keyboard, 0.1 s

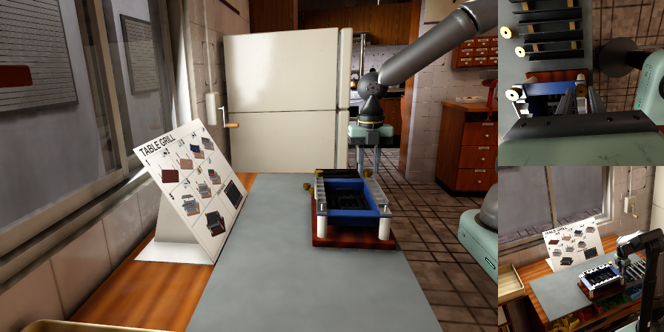R 322 284 876, 0 100 0, 99 0 -14, 29. Base. Camera 410, -1 29 96, 100 5 0

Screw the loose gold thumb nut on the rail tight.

> a1 w1 q11
